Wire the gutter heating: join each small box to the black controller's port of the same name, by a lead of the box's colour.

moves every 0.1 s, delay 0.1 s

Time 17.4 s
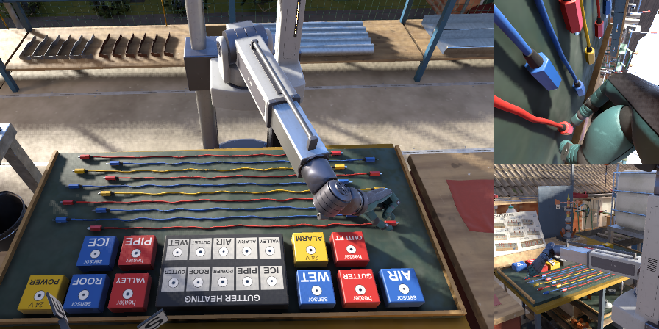C550 R594705371569560461547504588008t515529622i515566623m506536587r492532578l482532571e540670389

R499505500
R499504499
R499504499t500502499i500502500
Rt501508498i501496500m500499498r500499498l500500499
Rt502514496i502490498m500498496r500499496l501499496
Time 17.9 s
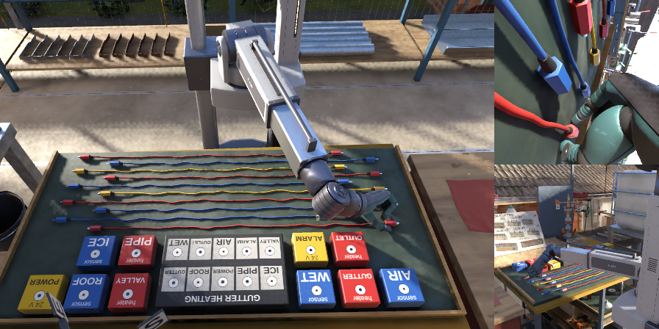C550 R594706372570560461547503588005t515531622i515566623m506536587r492532578l482532570e540671389

Rt502518494i503483496m500498496
Rt501508497i502490498m500498496r500499496l502499496
R499504498t500503499i501493499m500498496r500499496l502500496
R499504498499500502500t500503499i501490498m500498496r500499496l502500496
R499505498t502515494i504478494m500499496r500499496l501499496
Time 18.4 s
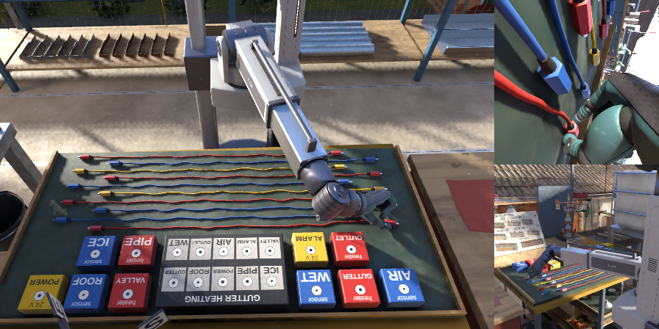C550 R594706372569560461547504588000t515537620i515565623m506533580r492530572l483531563e540671389

R499506498t503526487i506466487m500499496r500499496l500500497
R499507498t504527485i507464485m500499496r500499496l500500497
Rt505529484i507464485m500499496r500499496l500500497
Rm500499496r500499496
Rm500500496r500500496l501500498
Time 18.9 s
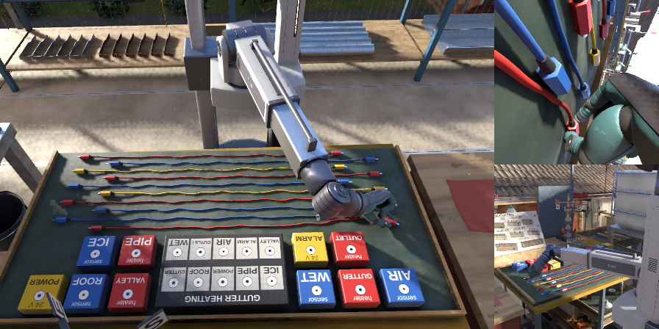C550 R594706372570560461547504588000t516541619i515564623m507532575r492528567l483531558e540671389

Ri507463484
Rm500500497r500500497
hold
R499506498
R499505498
R499502498
R499500498
R499497498
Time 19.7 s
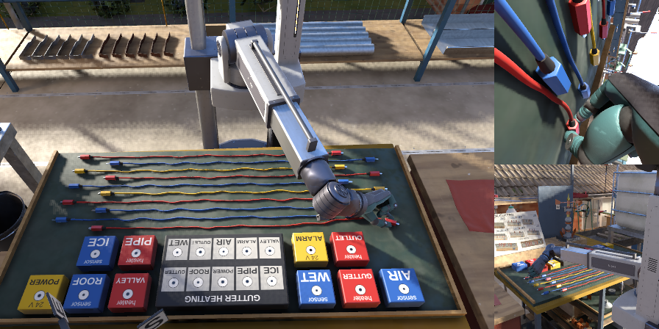C550 R594706372569561461547504588000t516541619i515564622m507532571r492528565l484531557e540670389

R498494499
R498491499t501525486i506468487m500501499
R498487500t498518492i504477493r499500498l500500499
R497485500t496511496i502485496m500500499
R497490499
